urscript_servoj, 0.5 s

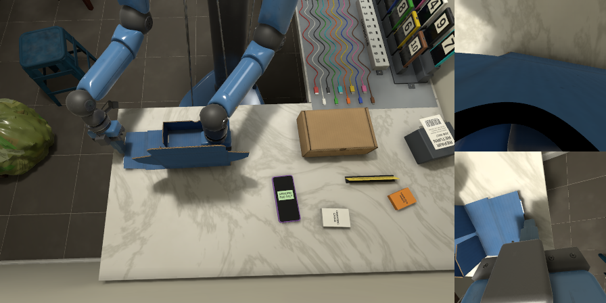R joints 11 10 84 16 -83 -23, 546 -249 20, 26 23 -94, 21 -96 -18, 0. L joints -19 7 89 -6 -88 34, 495 93 17, 17 5 -98, 26 -97 0, 0. Torso joints 727. Base. Camera 741 185 857, -30 -7 -95, -21 98 -1
servoj([0.2004, 0.1769, 1.4716, 0.2796, -1.4410, -0.3946]) # right
rq_move(255) # right
servoj([-0.3364, 0.1289, 1.5547, -0.1001, -1.5419, 0.5968]) # left
rq_move(255) # left
set_torso([0.727])
set_base([0.000, 0.000, 0.0000])

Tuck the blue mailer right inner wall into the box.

servoj([0.3373, 0.3029, 1.2806, 0.6490, -1.6423, -0.4827]) # right
servoj([-0.3341, 0.1275, 1.5184, -0.0956, -1.5002, 0.6005]) # left
rq_move(247) # left
set_torso([0.726])
set_base([0.000, 0.000, 0.0004])
